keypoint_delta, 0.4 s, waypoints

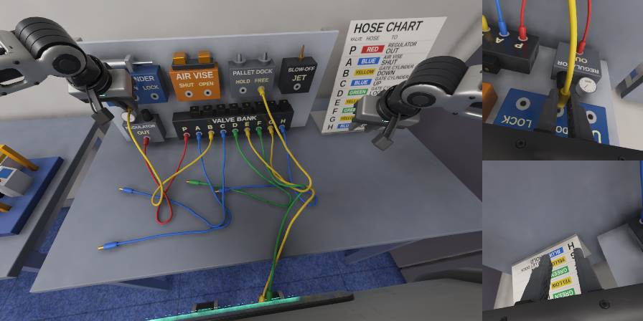R 327 333 377, 11 87 48, -97 0 22, 30. L -298 289 414, -6 85 53, -99 0 -12, 13. Base. Head -7 52. Camera 511, 0 79 62, 100 0 0

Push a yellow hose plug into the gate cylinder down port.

L499501508513498503487498500 B500500500 E500499
